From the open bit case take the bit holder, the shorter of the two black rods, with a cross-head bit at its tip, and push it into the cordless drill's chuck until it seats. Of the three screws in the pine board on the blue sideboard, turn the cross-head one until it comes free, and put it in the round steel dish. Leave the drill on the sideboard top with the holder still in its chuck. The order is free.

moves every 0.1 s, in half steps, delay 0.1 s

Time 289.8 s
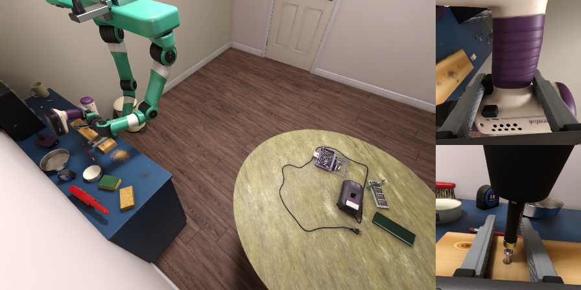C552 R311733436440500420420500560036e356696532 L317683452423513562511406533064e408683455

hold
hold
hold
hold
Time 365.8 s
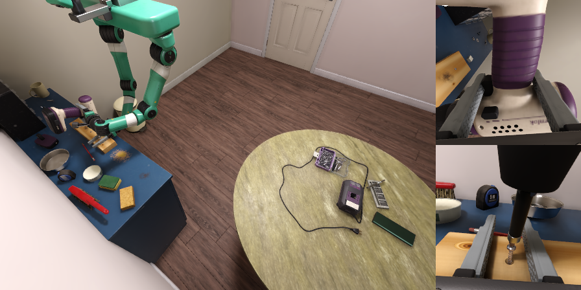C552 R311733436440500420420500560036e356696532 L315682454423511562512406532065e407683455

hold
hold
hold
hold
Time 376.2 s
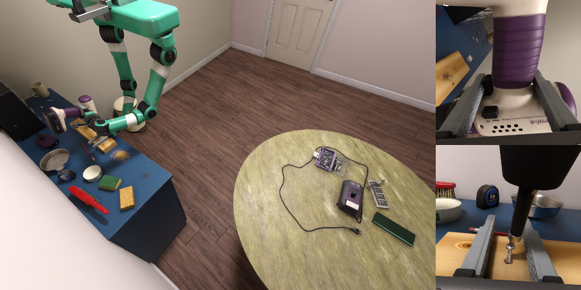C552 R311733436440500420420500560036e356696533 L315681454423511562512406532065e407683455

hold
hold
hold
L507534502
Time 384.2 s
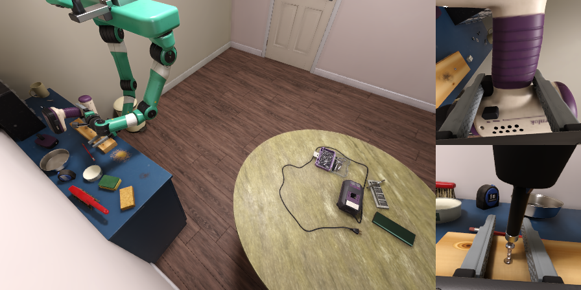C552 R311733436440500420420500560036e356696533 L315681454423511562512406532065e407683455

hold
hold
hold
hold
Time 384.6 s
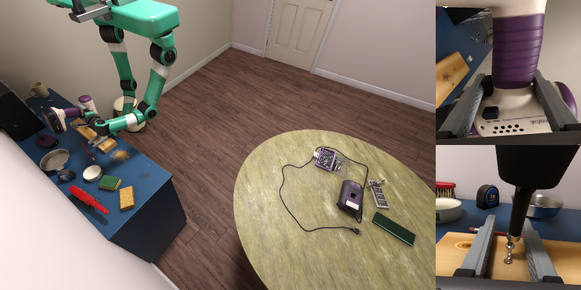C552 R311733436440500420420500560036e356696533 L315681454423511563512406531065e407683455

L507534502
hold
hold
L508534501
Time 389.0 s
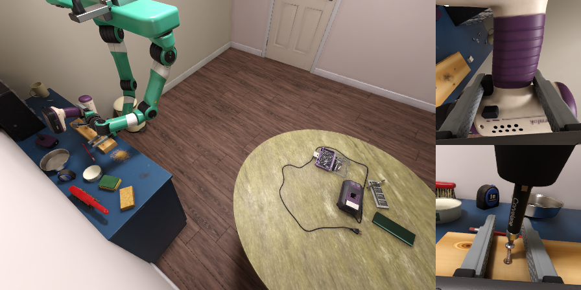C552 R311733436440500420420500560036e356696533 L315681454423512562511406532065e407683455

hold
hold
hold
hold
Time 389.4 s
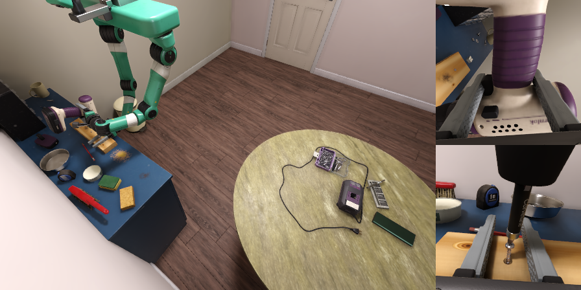C552 R311733436440500420420500560036e356696533 L315681454423511562512406531065e407683455

hold
hold
hold
hold
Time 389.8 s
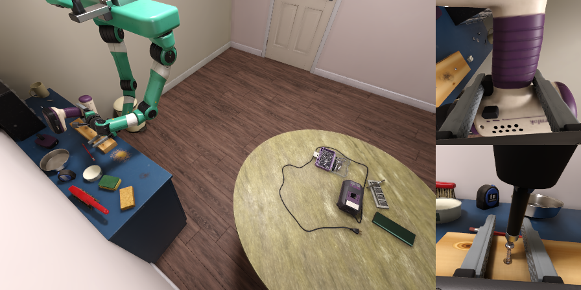C552 R311733436440500420420500560036e356696533 L315681454422511562512406532065e407683455

hold
hold
hold
hold
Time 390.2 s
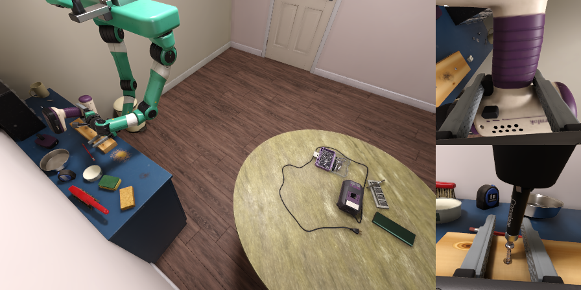C552 R311733436440500420420500560036e356696533 L315681454422511562512406532065e407683455

hold
hold
hold
hold
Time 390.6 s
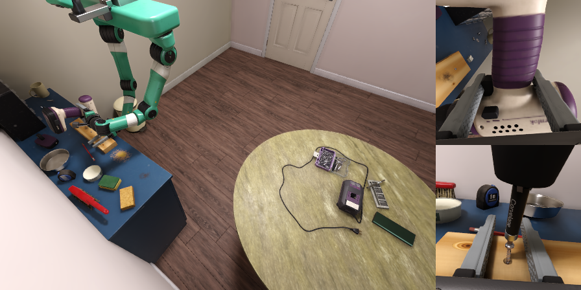C552 R311733436440500420420500560036e356696533 L315681454423511562512406532065e407683455

hold
hold
hold
hold
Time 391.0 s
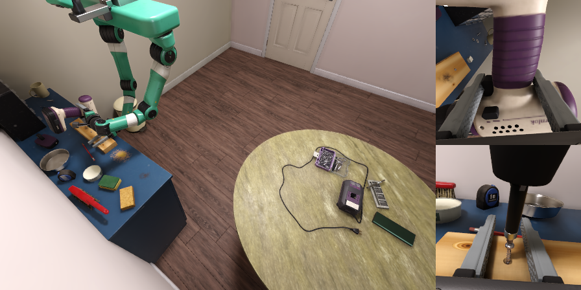C552 R311733436440500420420500560036e356696533 L315681454422511562512406532065e407683455

hold
hold
hold
hold
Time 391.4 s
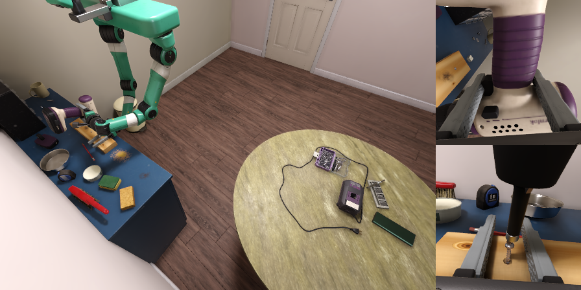C552 R311733436440500420420500560036e356696533 L315681454423511562512406532065e407683455

hold
hold
hold
hold
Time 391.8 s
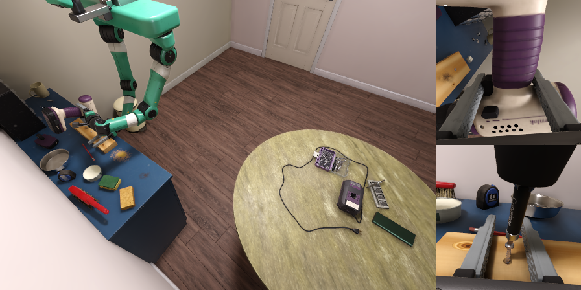C552 R311733436440500420420500560036e356696533 L315681454423512562511406532065e407683455

hold
hold
hold
hold
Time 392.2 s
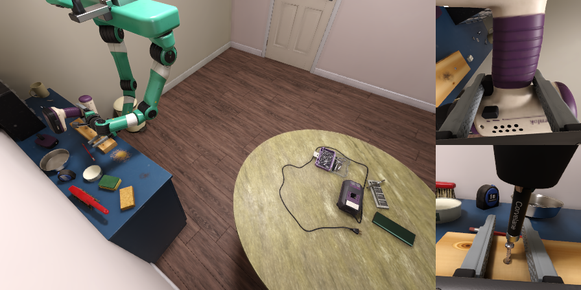C552 R311733436440500420420500560036e356696533 L315681454423511562512406532065e407683455

hold
hold
hold
hold
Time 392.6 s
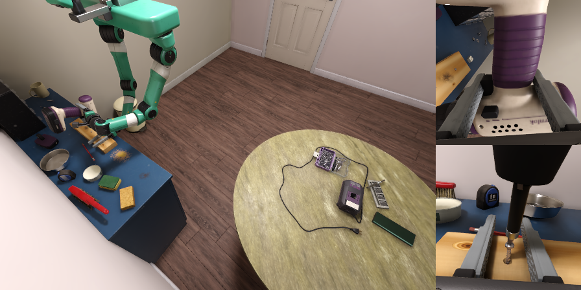C552 R311733436440500420420500560036e356696533 L315681454423511562512406532065e407683455

hold
hold
hold
hold
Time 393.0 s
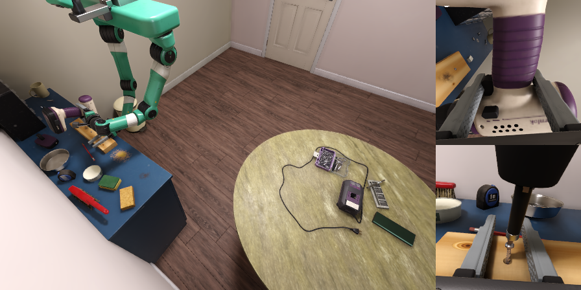C552 R311733436440500420420500560036e356696533 L315681454422511562512406532065e407683455

hold
hold
hold
hold
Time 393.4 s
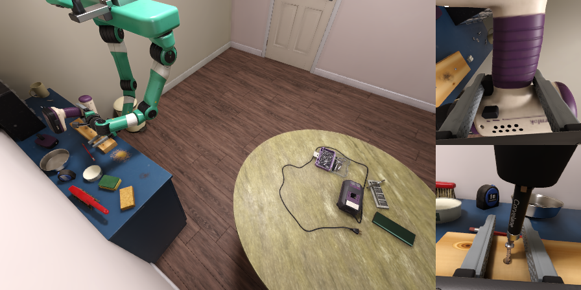C552 R311733436440500420420500560036e356696533 L315681454422511562512406532066e407683455

hold
hold
hold
hold
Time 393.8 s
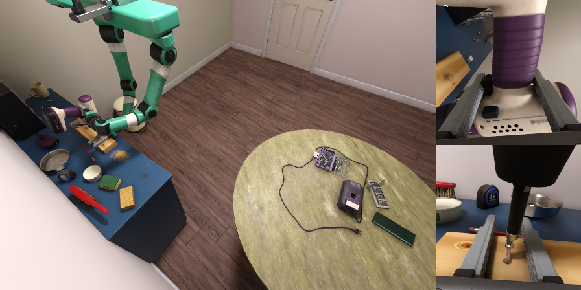C552 R311733436440500420420500560036e356696533 L315681454422512562512406532066e407683455

hold
hold
hold
hold
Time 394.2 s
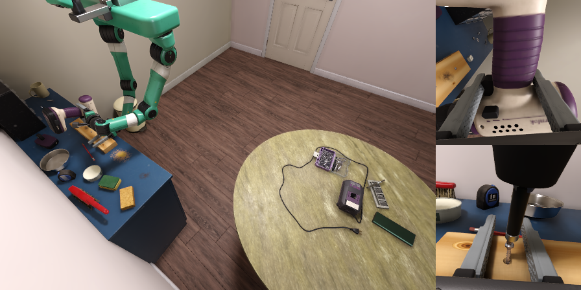C552 R311733436440500420420500560036e356696533 L315681454422511562512406532066e407683455

hold
hold
hold
hold
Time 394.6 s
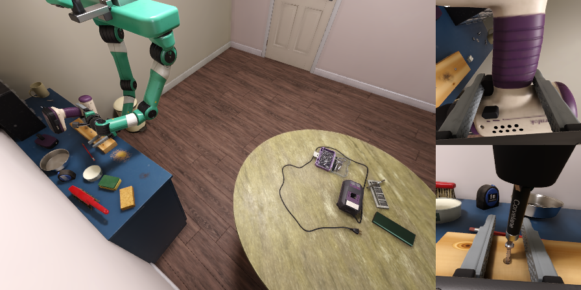C552 R311733436440500420420500560036e356696533 L315681454423511562512406532065e407683455

hold
hold
hold
hold
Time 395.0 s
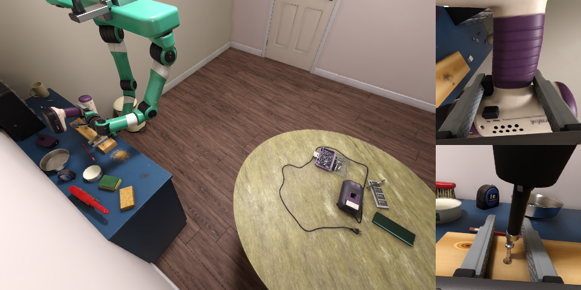C552 R311733436440500420420500560036e356696533 L315681454423511562512406532065e407683455

hold
L508536501497500492500
hold
L509532498495500494500
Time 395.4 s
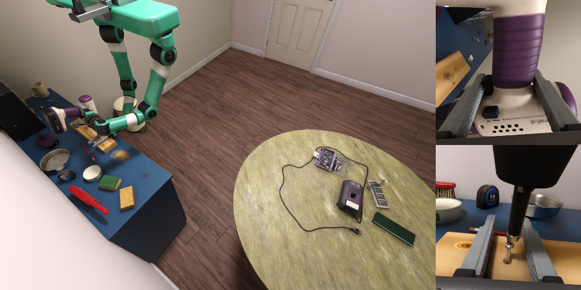C552 R311733436440500420420500560036e356696533 L315681454423512562512406532065e407683455

L510534500
L510532500494498492500
hold
hold
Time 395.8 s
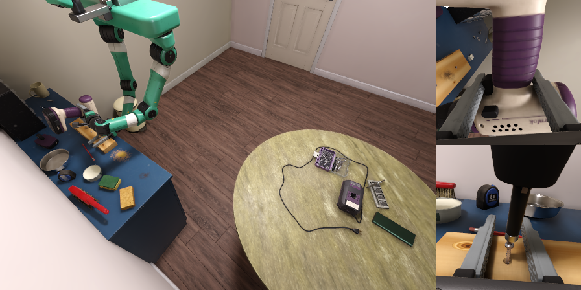C552 R311733436440500420420500560036e356696533 L316681453423512562511406533065e407683455

hold
hold
hold
hold
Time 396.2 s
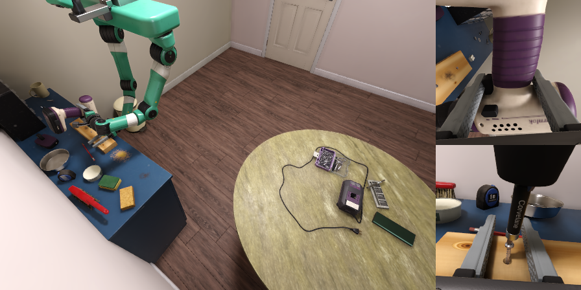C552 R311733436440500420420500560036e356696533 L316681453423513562510406533065e407683455

hold
hold
hold
hold
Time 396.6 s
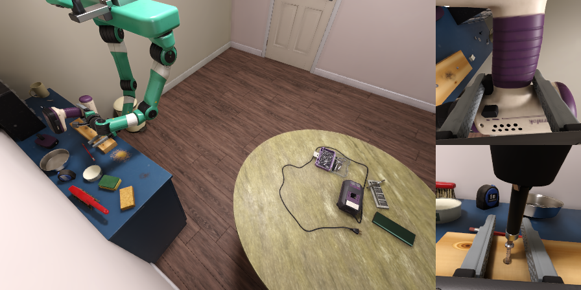C552 R311733436440500420420500560036e356696533 L316681453423513562510406533065e407683455

hold
hold
hold
hold
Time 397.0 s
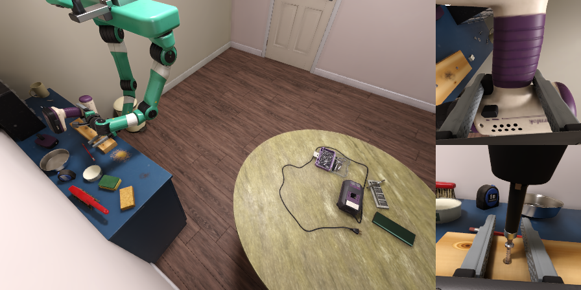C552 R311733436440500420420500560036e356696533 L316681453423513562510406533065e407683455

hold
hold
hold
hold
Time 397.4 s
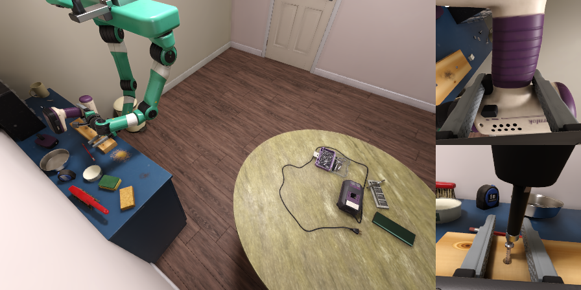C552 R311733436440500420420500560036e356696533 L316681453423513562511406533065e407683455

hold
hold
hold
hold
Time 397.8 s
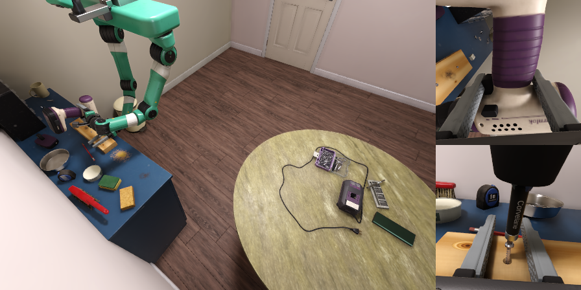C552 R311733436440500420420500560036e356696533 L316681453423514562510406533065e407683455

hold
hold
hold
hold
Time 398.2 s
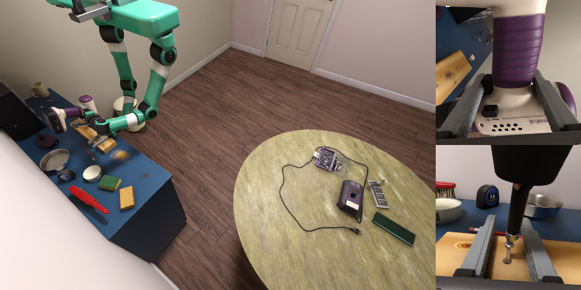C552 R311733436440500420420500560036e356696533 L316681453423513562510406533064e407683455

hold
hold
hold
hold
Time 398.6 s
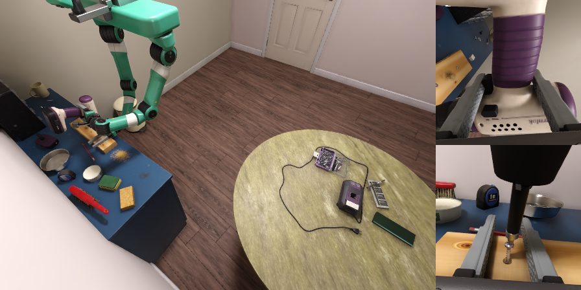C552 R311733436440500420420500560036e356696533 L316681453423514562510406533065e407683455

hold
hold
hold
hold
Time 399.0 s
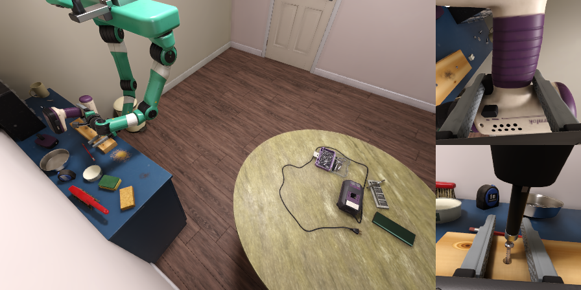C552 R311733436440500420420500560036e356696533 L316681453423513562511406533065e407683455

hold
hold
hold
hold
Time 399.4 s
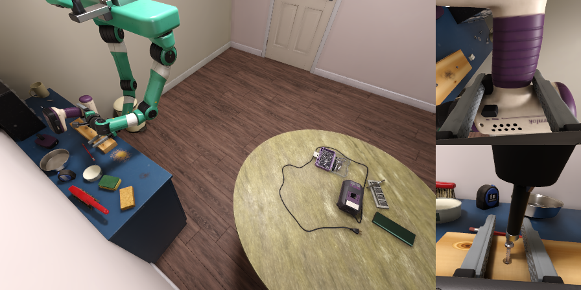C552 R311733436440500420420500560036e356696533 L316681453423513562510406533065e407683455

hold
hold
hold
hold
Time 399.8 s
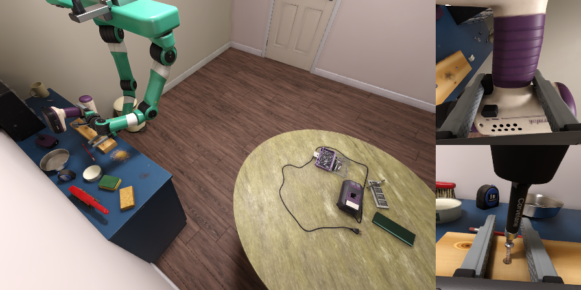C552 R311733436440500420420500560036e356696533 L316681453423513562510406533064e407683455

hold
hold
hold
hold
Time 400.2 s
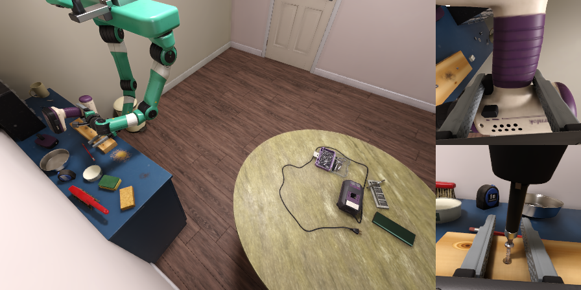C552 R311733436440500420420500560036e356696533 L316681453423513562511406533065e407683455

hold
hold
hold
hold
